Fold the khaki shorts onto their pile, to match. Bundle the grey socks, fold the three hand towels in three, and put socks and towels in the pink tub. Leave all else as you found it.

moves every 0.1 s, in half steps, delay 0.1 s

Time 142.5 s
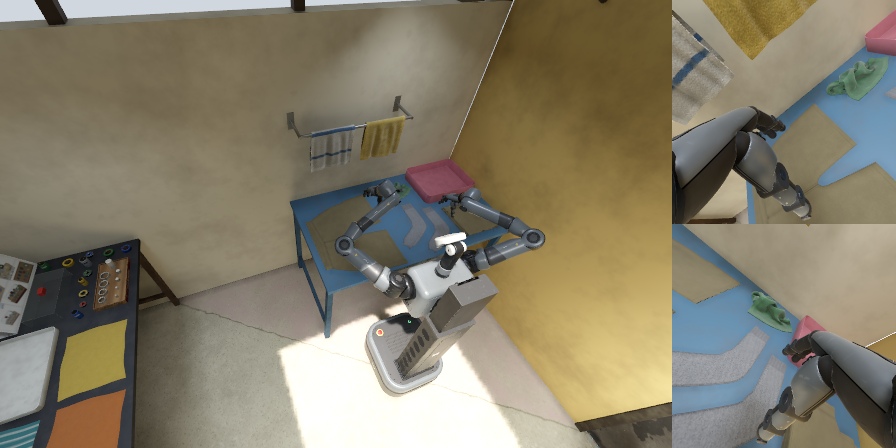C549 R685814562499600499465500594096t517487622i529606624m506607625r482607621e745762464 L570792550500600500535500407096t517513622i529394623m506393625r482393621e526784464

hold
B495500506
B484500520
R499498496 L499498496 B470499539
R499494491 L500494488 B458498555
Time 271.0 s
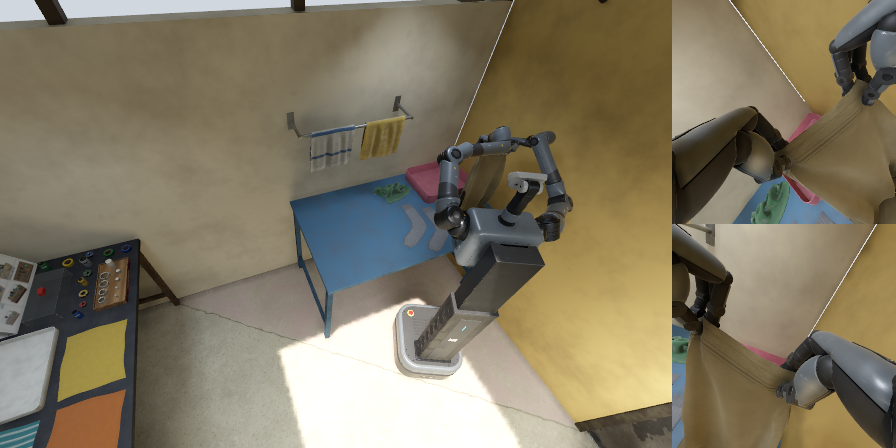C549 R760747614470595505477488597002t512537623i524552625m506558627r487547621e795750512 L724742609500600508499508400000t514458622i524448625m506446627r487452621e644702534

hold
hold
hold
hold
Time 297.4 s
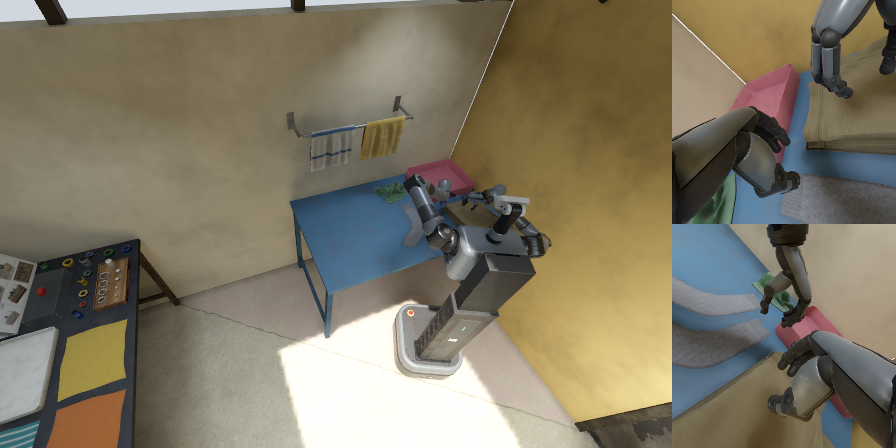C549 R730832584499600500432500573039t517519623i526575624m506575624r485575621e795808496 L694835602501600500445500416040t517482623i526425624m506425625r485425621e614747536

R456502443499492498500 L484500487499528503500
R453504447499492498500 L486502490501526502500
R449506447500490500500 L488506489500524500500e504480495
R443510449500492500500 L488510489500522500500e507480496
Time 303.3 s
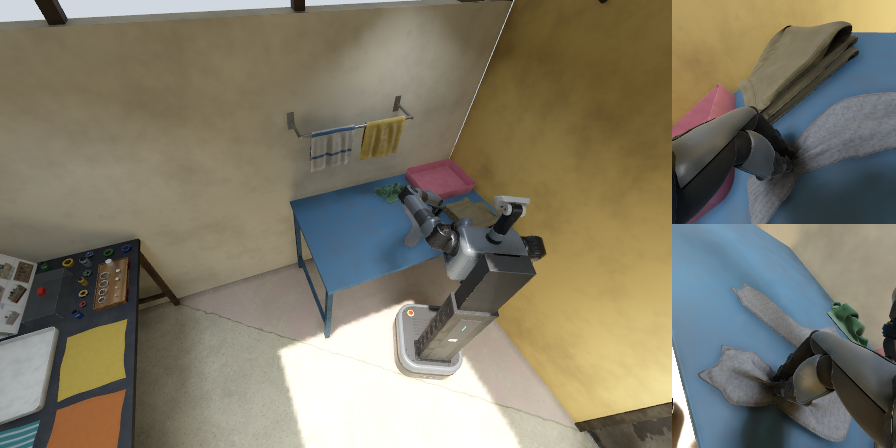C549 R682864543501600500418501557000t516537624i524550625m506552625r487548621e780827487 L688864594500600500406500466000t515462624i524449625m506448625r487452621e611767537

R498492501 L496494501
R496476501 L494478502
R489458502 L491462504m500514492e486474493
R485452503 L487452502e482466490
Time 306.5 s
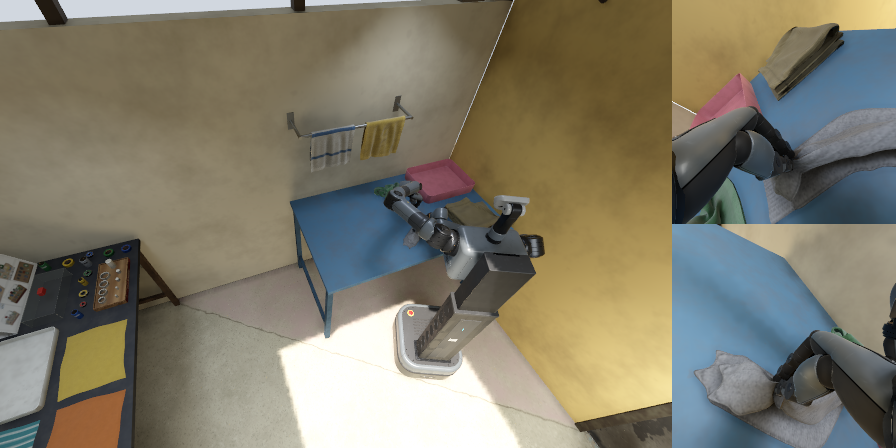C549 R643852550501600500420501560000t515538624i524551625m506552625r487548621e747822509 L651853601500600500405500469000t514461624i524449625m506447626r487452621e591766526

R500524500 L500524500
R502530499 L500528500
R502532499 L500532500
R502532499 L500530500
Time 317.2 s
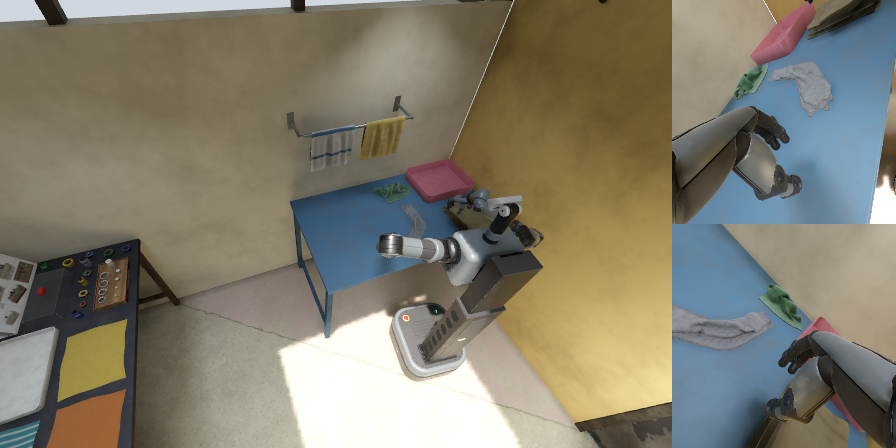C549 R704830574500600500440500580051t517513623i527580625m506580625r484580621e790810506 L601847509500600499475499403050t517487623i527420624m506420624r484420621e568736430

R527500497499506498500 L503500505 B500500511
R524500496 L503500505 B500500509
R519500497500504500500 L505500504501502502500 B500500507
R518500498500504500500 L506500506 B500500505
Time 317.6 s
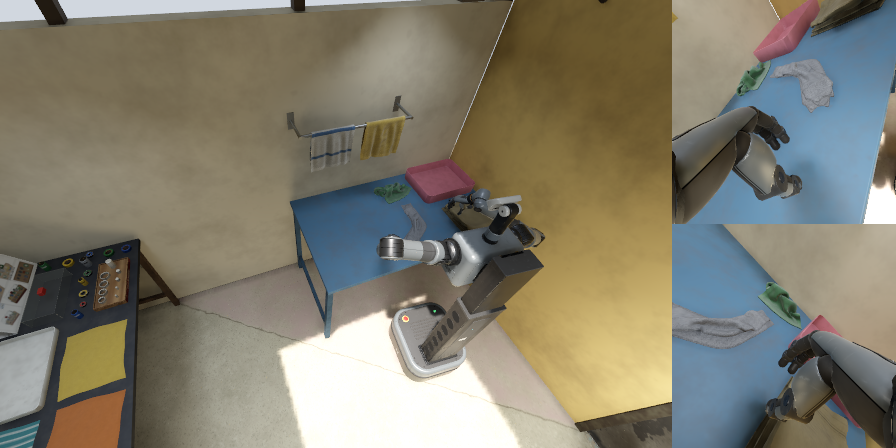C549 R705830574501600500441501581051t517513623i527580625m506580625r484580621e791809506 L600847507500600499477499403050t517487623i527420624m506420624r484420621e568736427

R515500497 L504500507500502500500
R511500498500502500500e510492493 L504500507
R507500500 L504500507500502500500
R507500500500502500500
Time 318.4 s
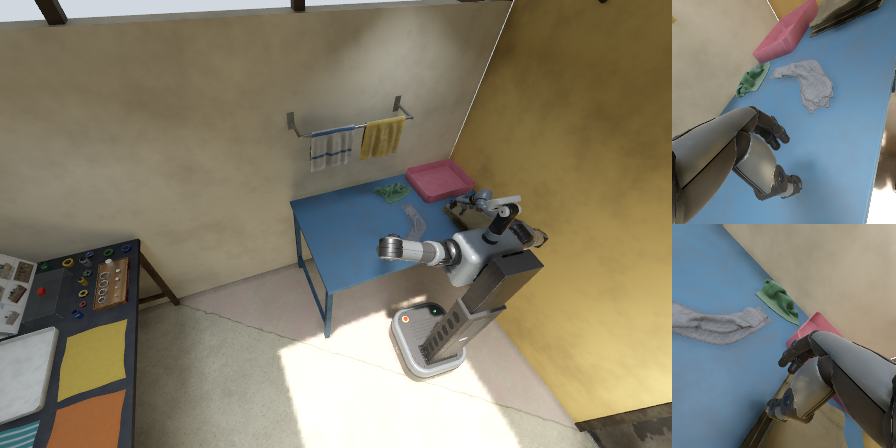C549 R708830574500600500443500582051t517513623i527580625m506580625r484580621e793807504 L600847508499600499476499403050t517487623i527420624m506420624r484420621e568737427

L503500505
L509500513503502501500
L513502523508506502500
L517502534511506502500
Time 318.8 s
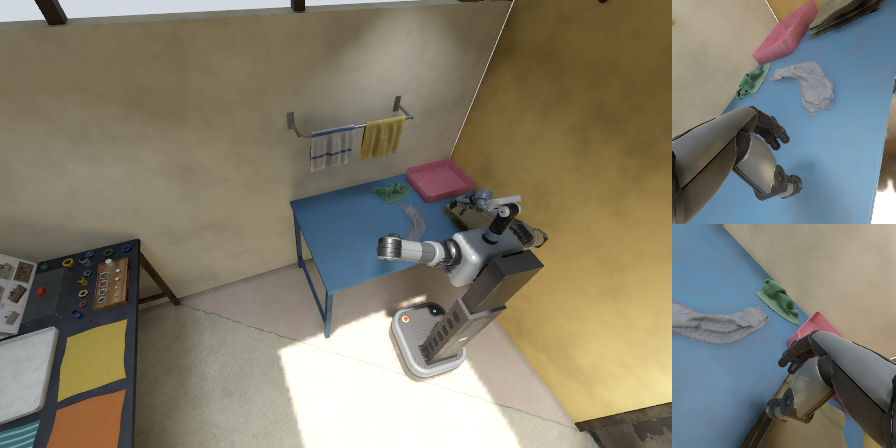C549 R708830574500600500443500582051t517513623i527580625m506580625r484580621e793807504 L601847510499600501475501403050t517487623i527420624m506420624r484420621e567738428

L526502543513506501500
L529502548514506503500
L532502553513506506500
L534502552513506506500
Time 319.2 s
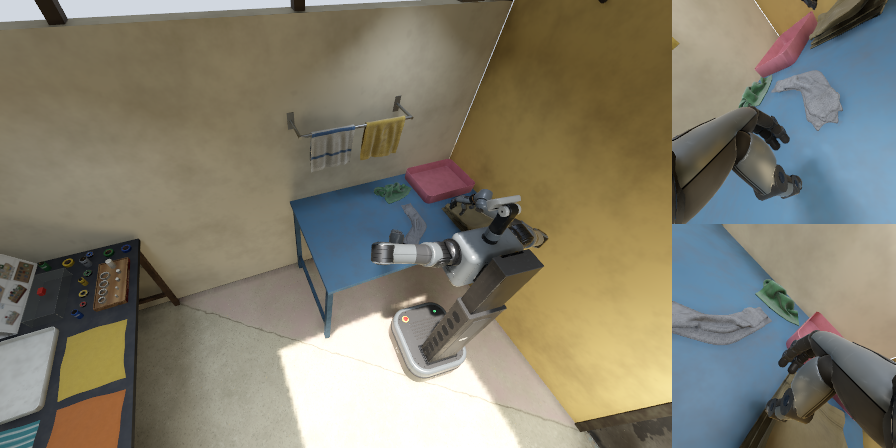C549 R708830574500600500443500582051t517513623i527580625m506580625r484580621e793807504 L607848520497599510470509405050t517487623i527420624m506420624r484420621e562749430

L534502549510504505500e484596513
L534502545508504505500e489604512
L534504538502506503500e499606506
L532504531499506503500e509608506
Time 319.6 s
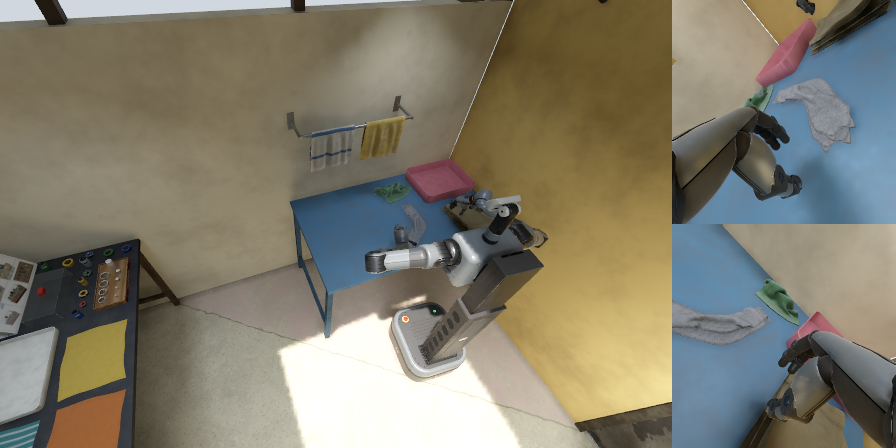C549 R708830574500600500443501582051t517513623i527580625m506580625r484580621e793807504 L614848531494598517466514407050t517487623i527420624m506420624r484420621e558770432

L534504523495508503500e518610505
L535504513494510502500e525602502
L533504507492512498500e533594500
L532504501491514497500e538586499
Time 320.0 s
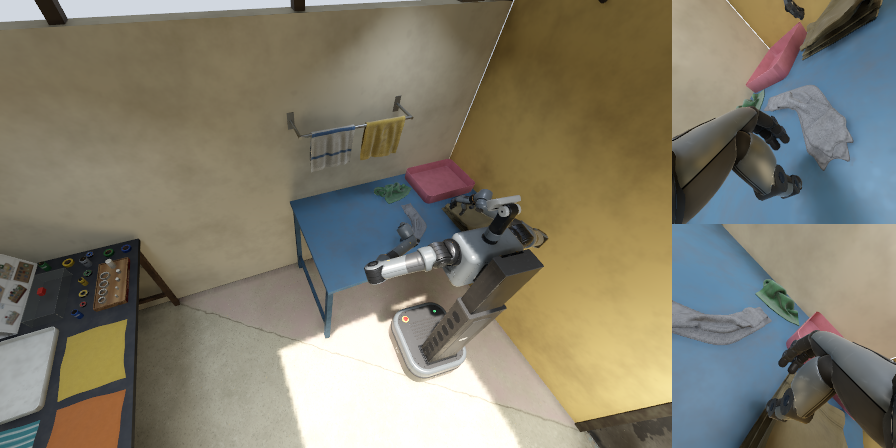C549 R708830574500600500443501582051t517513623i527580625m506580625r484580621e793807504 L622850535495599513460510409050t517487623i527420624m506420624r484420621e562793434

L528502496492516495500e539576498
L524502494492516495500e537562498
L524498494494514494500e533550500
L520498494495512496500e529538500
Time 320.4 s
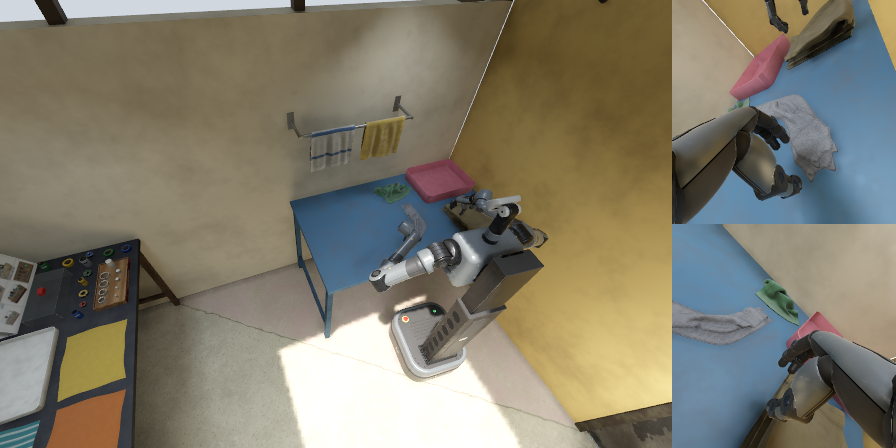C549 R708830574500600500443500582051t517513623i527580625m506580625r484580621e793807504 L628850534500600506449505414050t517487623i527420624m506420624r484420621e570810433

L514498496498510497500e522528500
L506498498498506497500e513516498
L503500498499502498500e504506499
hold
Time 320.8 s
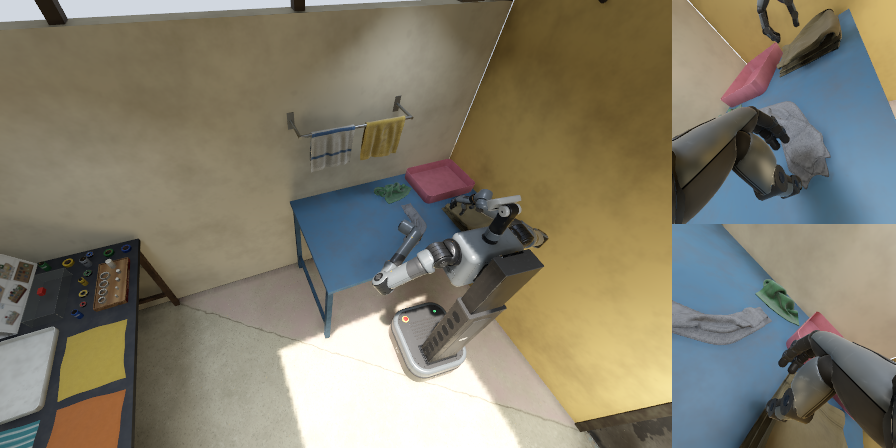C549 R708830574500600500443500582051t517513623i527580625m506580625r484580621e793807504 L631850533503600504444505417050t517487623i527420624m506420624r484420621e575816433

hold
hold
L501508502t500505500i500495500m500495500r500495500
L502516503
L505524504502500499500
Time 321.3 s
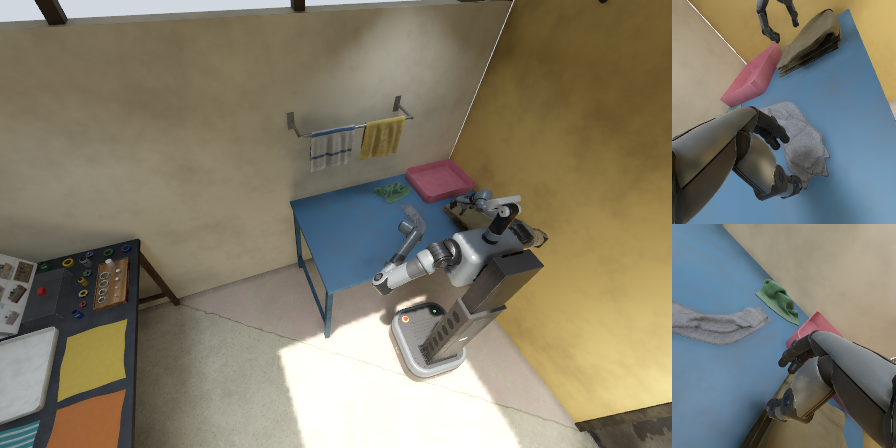C549 R708830574500600500443500582051t517513623i527580625m506580625r484580621e793807504 L631851533503600504444505417052t517488623i527419625m506419624r484419621e575817433

L508530505
L509534503502500499500
L509532503503500498500
L508534505
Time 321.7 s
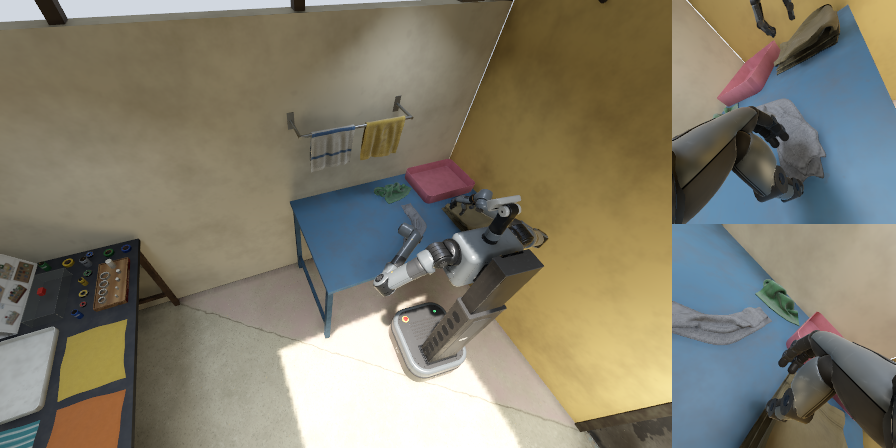C549 R708830574500600500443501582051t517513623i527580625m506580625r484580621e793807504 L633857534504600505444506417059t517492623i527416624m506415624r484415621e577819433

L508532505502500499500
L505526504
L504518502502500499500
L503510501
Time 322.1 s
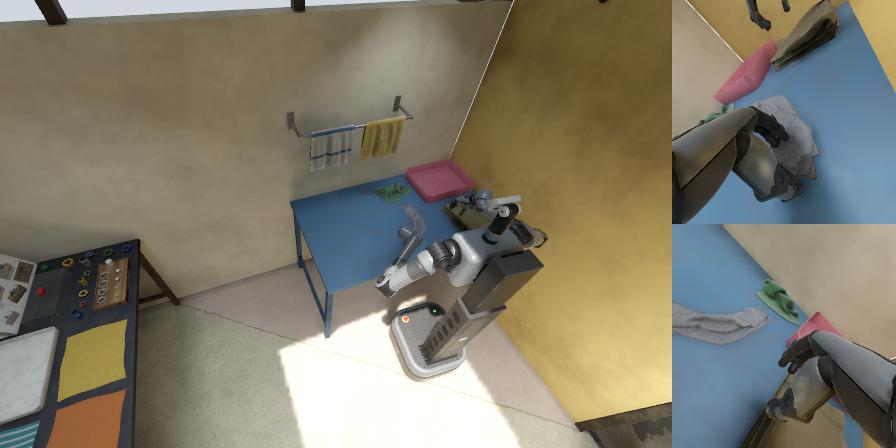C549 R708830574500600500443501582051t517513623i527580625m506580625r484580621e793807504 L634864535504600507444508417059t517492623i527416624m506415624r484415621e580821432

hold
Lt501498500
Lt501498501
hold
hold
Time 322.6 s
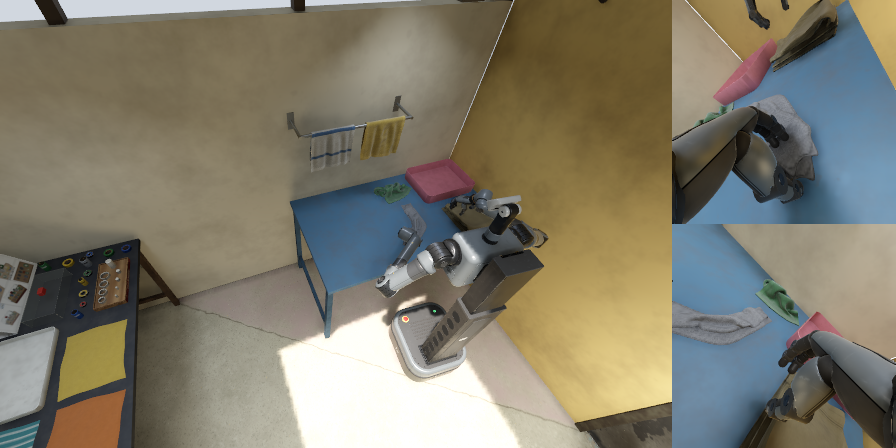C549 R708830574500600500443500582051t517513623i527580625m506580625r484580621e793807504 L635864535504600507444508417060t516493623i527416624m506415624r484415621e580822432

L501506502t501496500i500503500m500503500r500503500
L502506503t501495500i499505500m500505500r500505500
L503506505i499505500
L504506507i500505500m500505500r500505500
L504506507i500505500m500505500r500505500
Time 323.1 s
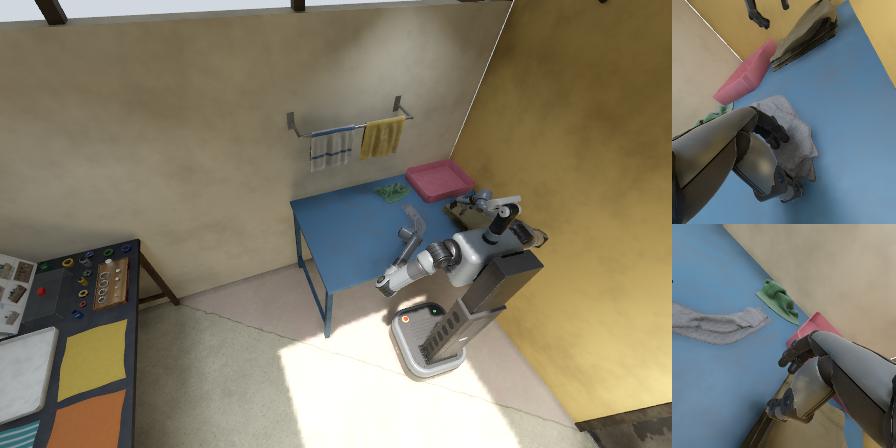C549 R708830574500600500443500582051t517513623i527580625m506580625r484580621e793807504 L635864536504600507444508417057t516493623i527420625m506419624r484419621e580822433

L503506505i500505500m500505500r500505500
L503506505t501499500i500505500m500505500r500505500
L503506505i500505500m500505500r500505500
L503506505i500504500m500505500r500505500
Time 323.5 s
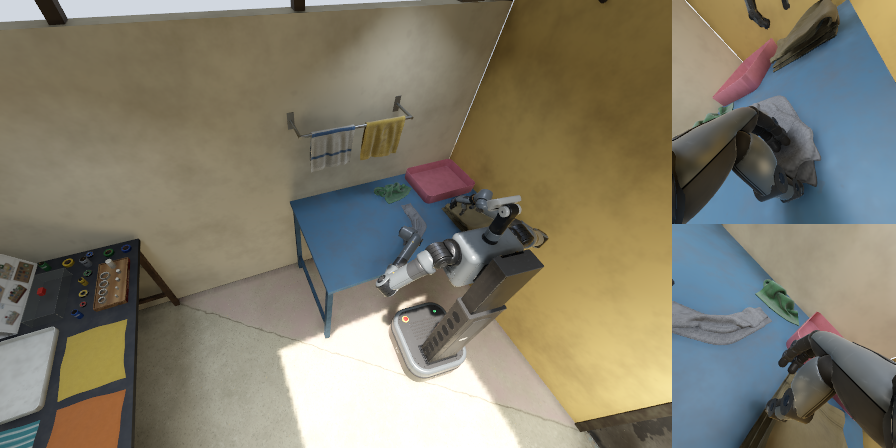C549 R708830574500600500443500582051t517513623i527580625m506580625r484580621e793807504 L636864537504600507444508417051t516493623i526426625m506425624r485425621e581823434

L503506505i500504500m500505500r500505500
L504506507i500504500m500505500r500505500
L504506507t500496500i500504500m500505500r500505500
L504506507i500504500m500505500r500505500
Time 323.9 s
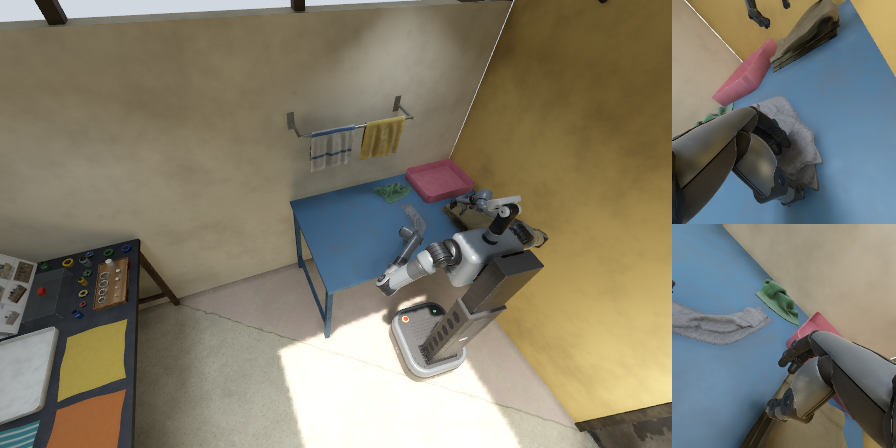C549 R708830574500600500443500582051t517513623i527580625m506580625r484580621e793807504 L637864538504600507444508417049t516497623i526431625m506431624r485431621e581823436

L502506506i500504500m500505500r500505500
L502506506i500504500m500505500r500505500
L503506505i500504500m500505500r500505500
L503506505i500504500m500505500r500505500
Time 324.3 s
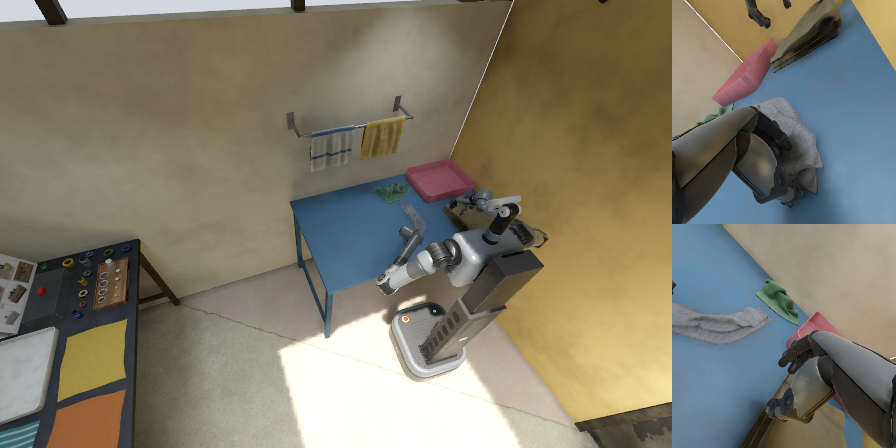C549 R708830574500600500443500582051t517513623i527580625m506580625r484580621e793807504 L637864539504600507444508417043t516496623i525436625m506437625r486437621e582824437

L504506507i500504500m500505500r500505500
L504506507i500505500m500505500r500505500
L503506505i500504500m500505500r500505500
L503506505i500504500m500505500r500505500
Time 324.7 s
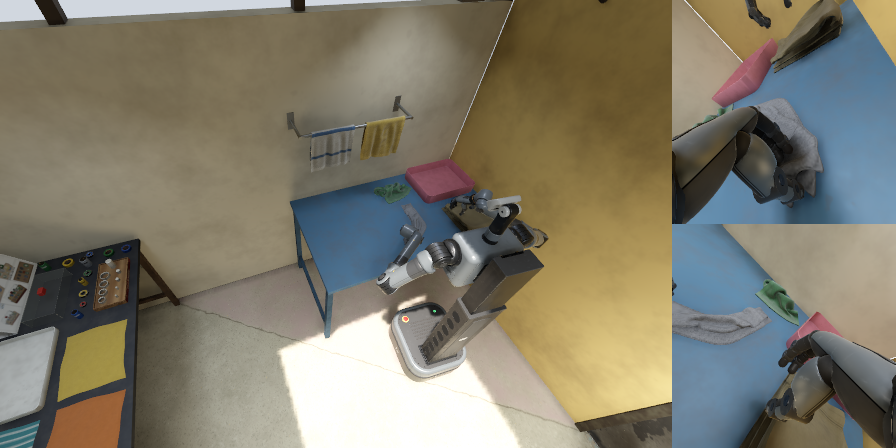C549 R708830574500600500443500582051t517513623i527580625m506580625r484580621e793807504 L638864540504600507444508417037t516495623i525441625m506443625r487443621e582825438

L503506505i500505500m500506500r500505500
Lm500506499r500505500
Li500505500m500506499r500505500
Li500505500m500504500
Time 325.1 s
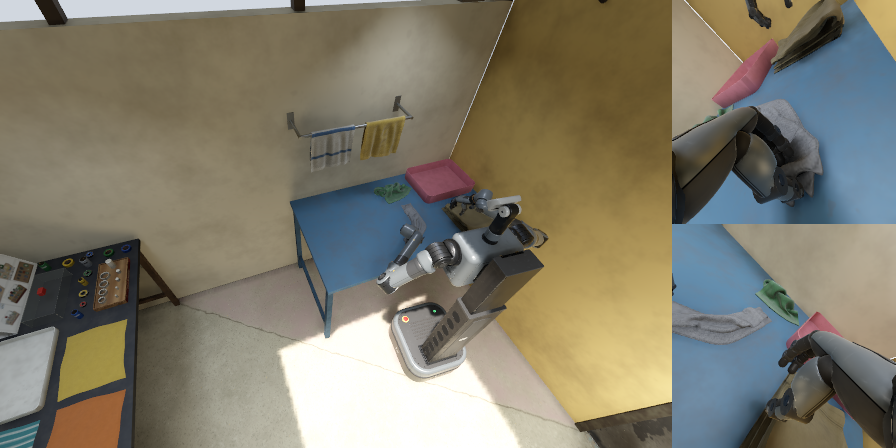C549 R708830574500600500443500582051t517513623i527580625m506580625r484580621e793807504 L639864541505600507444508417030t516494623i524446625m506449625r487449621e582825439

Li500505499
Lt501482499i500504498m500502499
Lt502465495i499512494m500506496
Lt504453488i498519491m500511494
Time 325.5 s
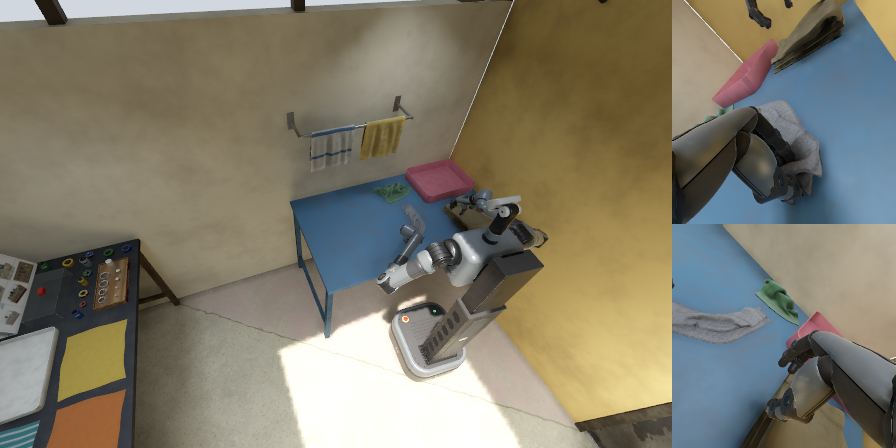C549 R708830574500600500443500582051t517513623i527580625m506580625r484580621e793807504 L639864541505600507444509417022t516491623i524452624m506453624r487453621e582825439

Lt505460486i498520490m500510495
Lt505464485m500509495
Lt505462484i498519489
hold
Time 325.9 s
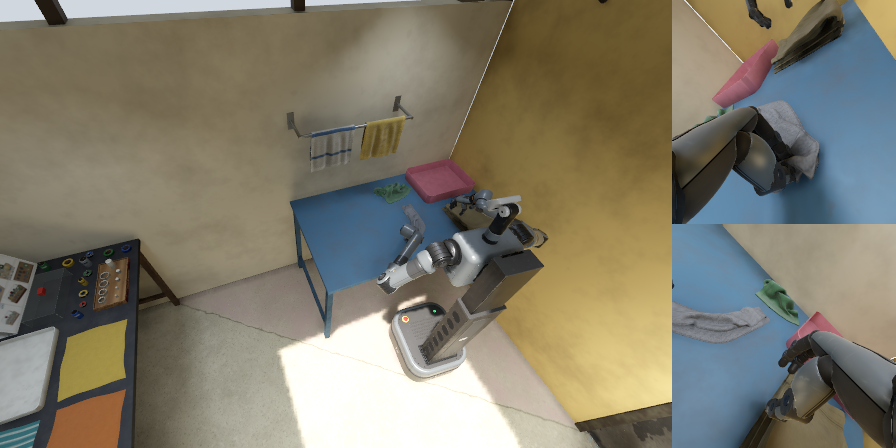C549 R708830574500600500443500582051t517513623i527580625m506580625r484580621e793807504 L639864541505600507444509417001t516474622i523456623m506456623r487453621e583825439

Lt505462484
L500502500t505462483
L500494500498498501500t505462483
L501482502
L504468507498498501500
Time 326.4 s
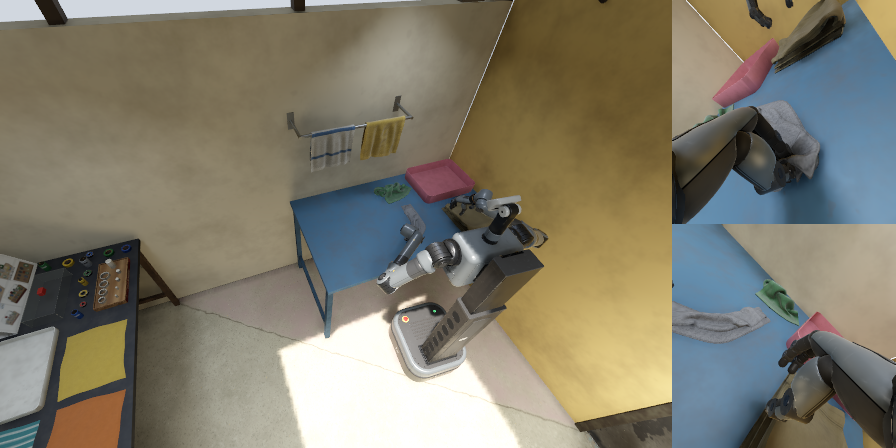C549 R708830574500600500443500582051t517513623i527580625m506580625r484580621e793807504 L639863541504600507445508417001t516472623i523455623m506455623r487453621e583825439

L507456510498496501500
L508452512497496502500
L509454513497496502500
L509458518497492502500
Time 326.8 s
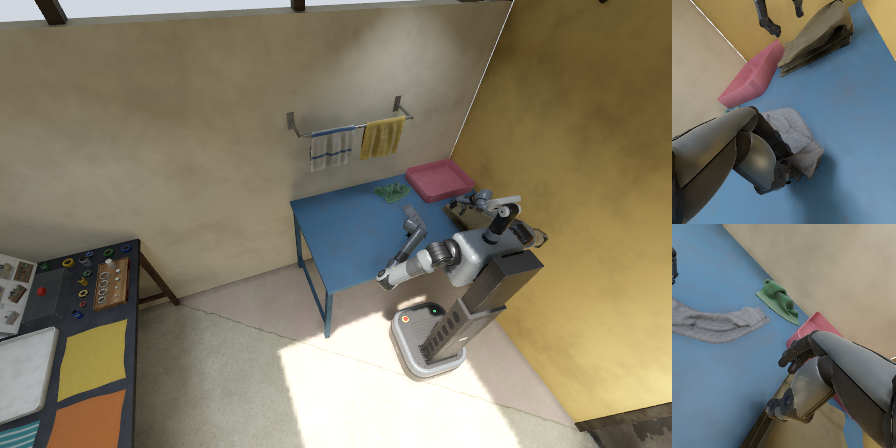C549 R708830574500600500443500582051t517513623i527580625m506580625r484580621e793807504 L640854543503600505447506415001t516472623i523455623m506455623r487453621e582825444

L511460521497490502500
L514462525497488502500
L515464531497488502500
L516466535496488501500
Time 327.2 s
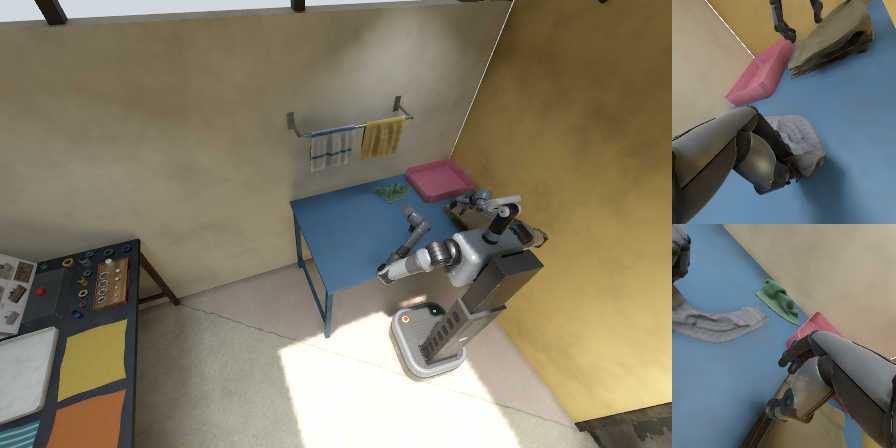C549 R708830574500600500443500582051t517513623i527580625m506580625r484580621e793807504 L643846548501600503454503411001t516472623i523455623m506455623r487453621e584826453

L517468537496488501500
L516474532498490501500
L512482526498492501500
L506490513
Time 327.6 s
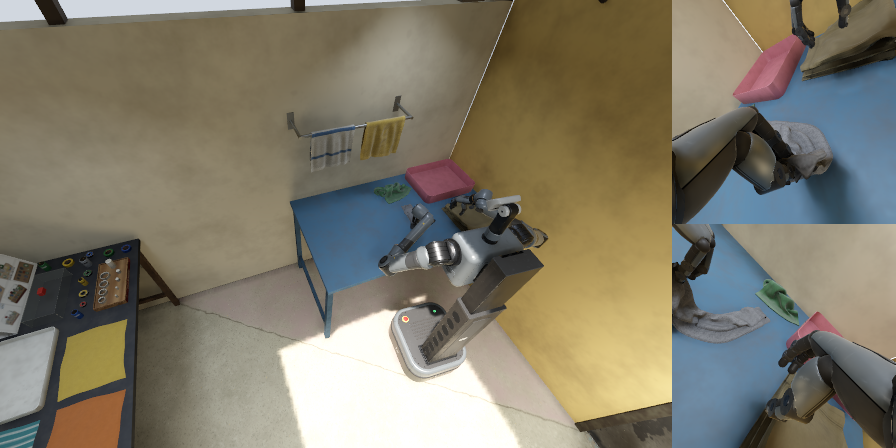C549 R708830574500600500443501582051t517513623i527580625m506580625r484580621e793807504 L646839556500600500461500408001t516472623i523455623m506455623r487453621e587826465

L502496503500498500500
hold
hold
L500500500
hold
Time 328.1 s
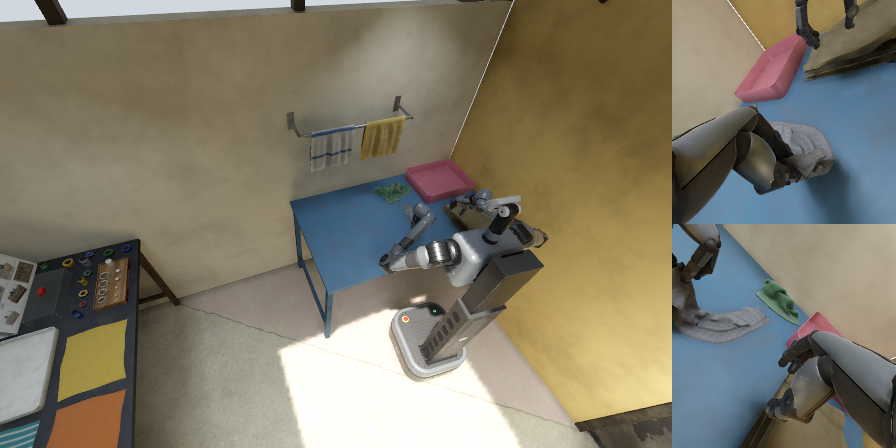C549 R708830574500600500443501582051t517513623i527580625m506580625r484580621e793807504 L647839557500600500463500407001t516472623i523455623m506455623r487453621e588825468

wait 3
L505494511500496500500
L508486523500490500500
L514482536500484500500
L518482546500480500500t506462483
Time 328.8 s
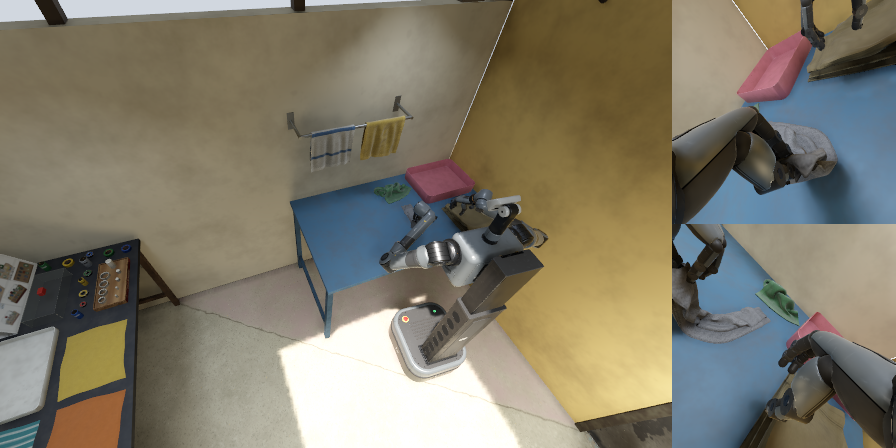C549 R708830574500600500443500582051t517513623i527580625m506580625r484580621e793807504 L647837559500600500466500406001t516472623i523455623m506455623r487453621e590825471

L516486550500478500500
L511488550500478500500
L508494549500478500500
L507500551498478501500
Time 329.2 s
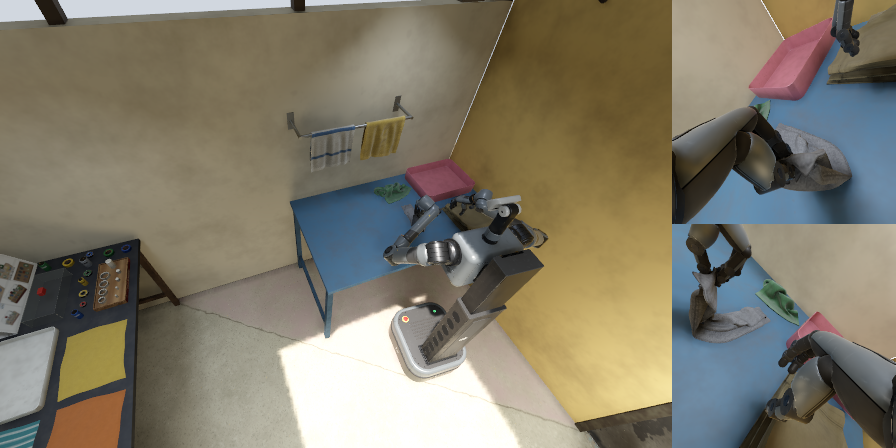C549 R708830574500600500443501582051t517513623i527580625m506580625r484580621e793807504 L651834570500600499482499402001t516472623i523455623m506455623r487453621e596824481

L504508550496478501500
L502514551494476499500
L501520552494476499500
L499524553494476502500
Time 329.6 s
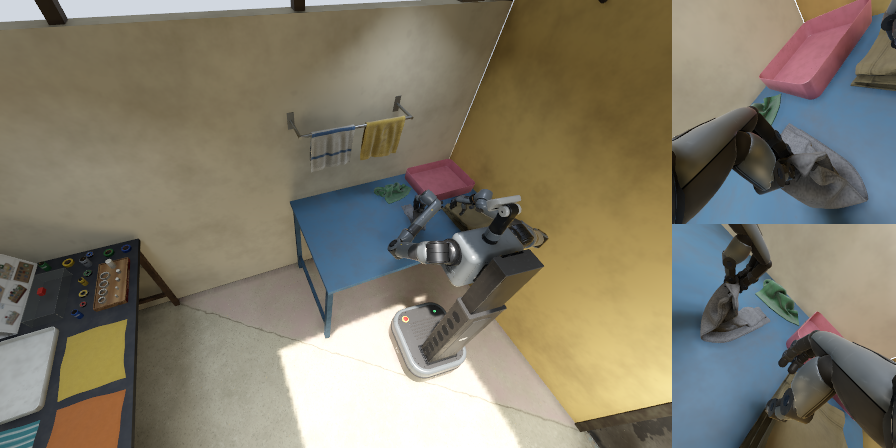C549 R708830574500600500443500582051t517513623i527580625m506580625r484580621e793807504 L651835581501600496499496400001t515472622i523455623m506454624r487453621e603821490

L497526550494476502500
L496528545494476499500
L497532543496478498500
L496534541497482499500e517478527
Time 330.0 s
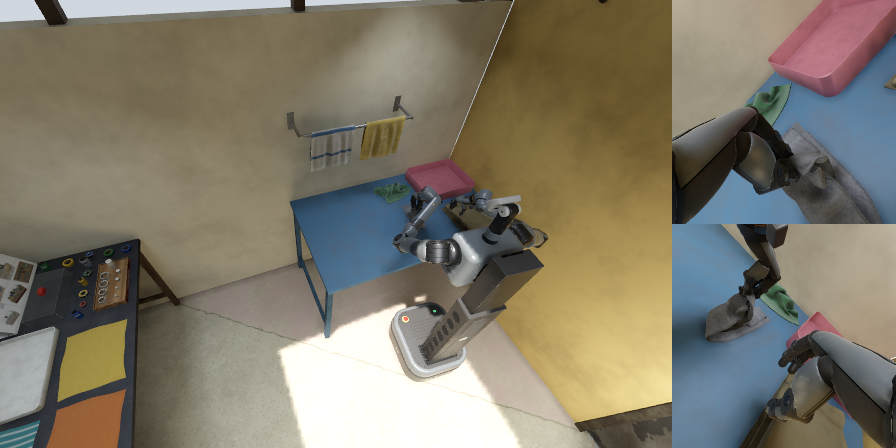C549 R708830574500600500443501582051t517513623i527580625m506580625r484580621e793807504 L651841592502600491518490402001t515472622i523455623m506454624r487453621e610818498

L495536539496482501500e509470528
L491538537494482499500e506470527
L492542532496488498500e505474523
L492542529499494498500e509484513
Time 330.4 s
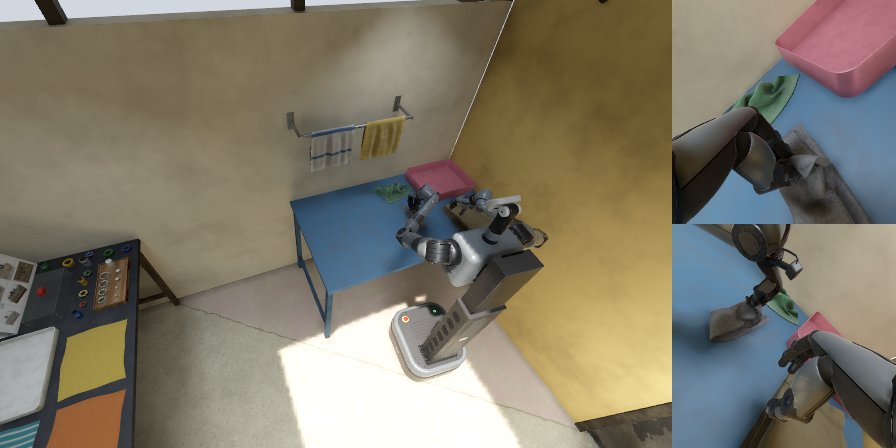C549 R708830574500600500443501582051t517513623i527580625m506580625r484580621e793807504 L650849601504599487531486406001t515472622i523455623m506454624r487453621e613812504

L494536520e512494507
L496526512
L499512506
hold
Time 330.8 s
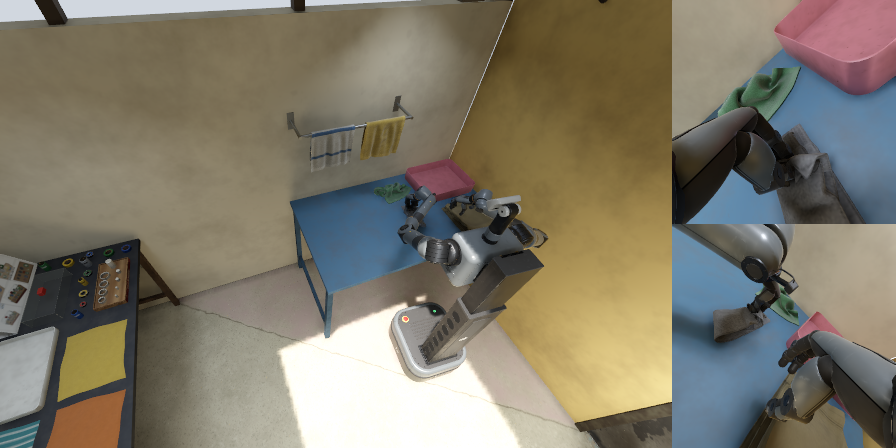C549 R708830574500600500443500582051t517513623i527580625m506580625r484580621e793807504 L648857605505599486534485407001t515472622i523455623m506454624r487453621e616809506

hold
hold
hold
hold
L500500500
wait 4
L500500500507498503500r500499500
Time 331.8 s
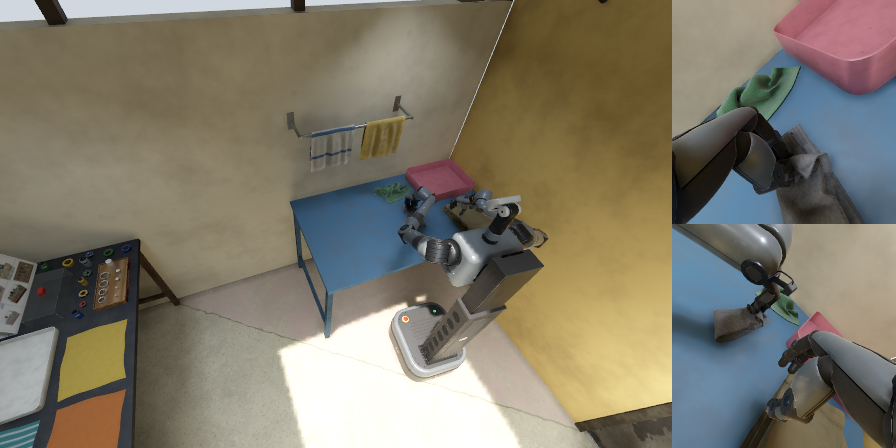C549 R708830574500600500443501582051t517513623i527580625m506580625r484580621e793807504 L648858606505599487534486407001t515472622i523455623m506454624r487453621e616810506

L501498497512498504500t505472490i499509495m500501498r499493501
L501500494512500504500t503494499i501485503m500487501r499483501
L501500494512500504500t502512501i503471502m500471501r498472502
L502500496512500504500t502519501i503472501r498475499
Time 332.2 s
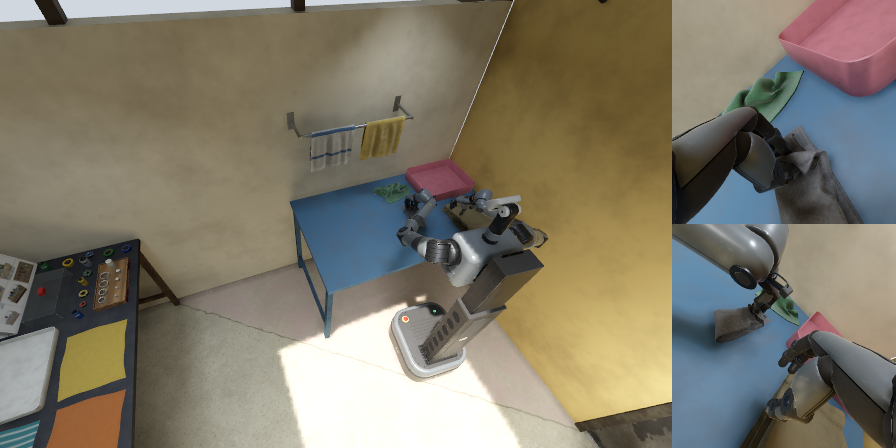C549 R708830574500600500443500582051t517513623i527580625m506580625r484580621e793807504 L648858605502600495535494406004t516468622i524447625m506446624r486442622e614812504

L502500496510500505500t501520501i502480499m500483499
L501498497512500504500t500509500i501489499m500490499r499493498
L501500497512500504500m500494500
L502500496512500504500t500499500
